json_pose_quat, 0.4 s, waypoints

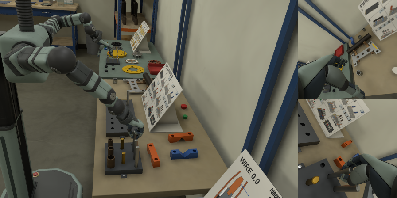R 542 -317 118, 0 0 -100, 97 24 0, 9, tips 13 28 104, 20 50 105, 5 49 105, -8 34 52. L 411 429 253, 0 0 -100, -91 -42 0, 81, tips 13 10 103, 18 -89 104, 3 -89 105, -11 -90 102. Base. Camera 400 -1251 808, 18 87 -46, 98 -16 8
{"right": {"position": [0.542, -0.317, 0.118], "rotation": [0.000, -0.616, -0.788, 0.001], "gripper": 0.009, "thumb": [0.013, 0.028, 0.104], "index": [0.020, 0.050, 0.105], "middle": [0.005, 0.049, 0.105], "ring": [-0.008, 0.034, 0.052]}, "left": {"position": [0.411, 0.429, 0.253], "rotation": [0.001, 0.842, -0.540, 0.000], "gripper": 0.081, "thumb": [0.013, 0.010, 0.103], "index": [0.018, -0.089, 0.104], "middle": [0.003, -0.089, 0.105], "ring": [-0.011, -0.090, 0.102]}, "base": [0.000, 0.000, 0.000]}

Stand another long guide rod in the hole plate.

{"right": {"position": [0.544, -0.270, 0.159], "rotation": [0.000, -0.615, -0.788, 0.000], "gripper": 0.000, "thumb": [0.014, 0.039, 0.101], "index": [0.019, 0.044, 0.104], "middle": [0.005, 0.043, 0.103], "ring": [-0.008, 0.034, 0.050]}, "left": {"position": [0.410, 0.428, 0.253], "rotation": [0.002, 0.842, -0.540, 0.001]}}
